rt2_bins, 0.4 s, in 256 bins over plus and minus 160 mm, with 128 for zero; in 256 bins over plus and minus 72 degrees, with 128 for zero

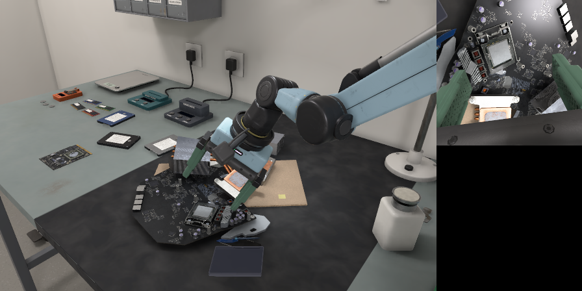R 398 257 86, 19 44 -88, 35 80 48, 94. Camera -105 277 443, 88 -5 -48, -6 -100 0

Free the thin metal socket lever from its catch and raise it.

0 135 130 111 103 139 128 0
